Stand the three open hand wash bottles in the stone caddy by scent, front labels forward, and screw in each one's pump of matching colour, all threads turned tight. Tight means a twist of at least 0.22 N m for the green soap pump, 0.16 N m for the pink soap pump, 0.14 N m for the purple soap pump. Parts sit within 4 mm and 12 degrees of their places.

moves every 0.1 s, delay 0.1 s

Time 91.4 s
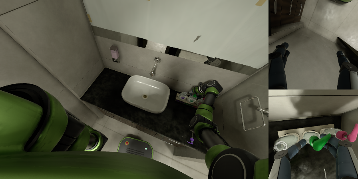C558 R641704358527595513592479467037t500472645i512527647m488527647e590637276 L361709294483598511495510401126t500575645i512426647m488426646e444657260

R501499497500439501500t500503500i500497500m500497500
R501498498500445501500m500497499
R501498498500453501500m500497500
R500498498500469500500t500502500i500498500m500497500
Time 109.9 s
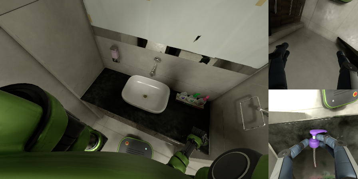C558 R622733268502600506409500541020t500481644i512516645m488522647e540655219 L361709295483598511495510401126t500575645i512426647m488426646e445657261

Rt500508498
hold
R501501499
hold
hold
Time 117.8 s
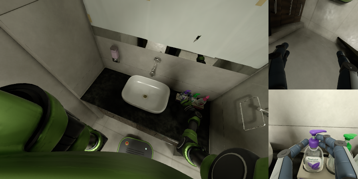C558 R622702364531507595595491470022t500479645i512516646m488522646e572653250 L361709295483598511495510401126t500575645i512426647m488426646e445657260

R500499499488500505500t500499500i500502500m500501500
R499497500476501509500t500494500i500508500m500506500
R499494502466502513500t500491500i500510500
R499493502460502516500i500508501m500504500
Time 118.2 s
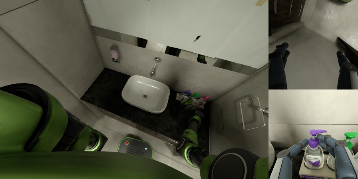C558 R622702365530520593595493471027t500477645i512519646m488524647e570654248 L361709295483598511495510401126t500575645i512426647m488426646e444657260

R501493503456503517500t500497500i500505501
R502495503454503518500
R502497503456503517500i500502500
R502497502461503515500i500501500
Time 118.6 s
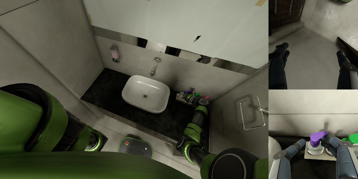C558 R621701366523567571596498471040t500470645i512527647m488528647e573652254 L361709295483598511495510401126t500575645i512426647m488426646e445657261

R501497500473502510500
R500498499486501505500
hold
R499499498
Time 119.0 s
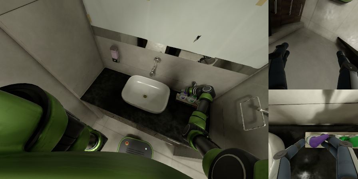C558 R621701365514590541595500469040t500471645i512528647m488528647e580646266 L361709294483598511495510401126t500575645i512426647m488426646e444656260

hold
Rt500502500i500498500m500498500
R500500500
R501501500i500498500m500498500
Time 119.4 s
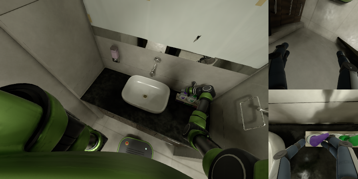C558 R621701366513591540595500469040t500471645i512528647m488528647e581645267 L361709295483598511495510401126t500575645i512426647m488426646e445657261

R501501499t500504500i500495500m500495500
Rt500504500m500495500
Rt500504500i500495500m500495500
Rt500504500i500495500m500495500
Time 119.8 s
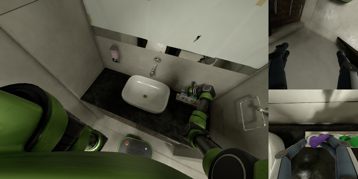C558 R622702365513590540595500469031t500475645i512523647m488523647e581645267 L361709294483598511495510401126t500575645i512426647m488426646e444657260

Rt500504500
Rt500499500i500499500m500499500
Rt500502499i500498499m500498499
Rt500506498i500496498m500496498
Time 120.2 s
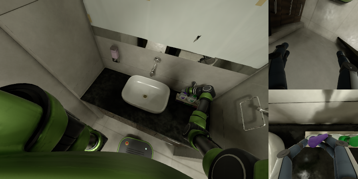C558 R622702366513590541595500469025t500478645i512520647m488520647e581645267 L361709294483598511495510401126t500575645i512426647m488426646e444657260

Rt500508498i500495498m500494498
R499500499500501500500
R499500500500511500500i500494498m500494498
R498501500500524500500
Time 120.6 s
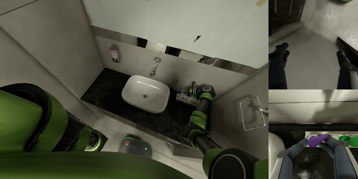C558 R622702365513590540595500469022t500480645i512519646m488519646e581645267 L361709294483598511495510401126t500575645i512426647m488426646e444657260

R498502500500537500500
R497502500500545500500i500494499
R497502501500550500500
R498502502500553500500
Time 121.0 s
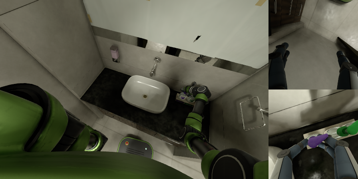C558 R622702366527591532577500436022t500480645i512519646m488519646e575649263 L361709295483598511495510401126t500575645i512426647m488426646e445657261

R498502503500553500500
R499502503501551499500
R499501503501547499500
R500501502501541499500t500505499i500495499m500495499
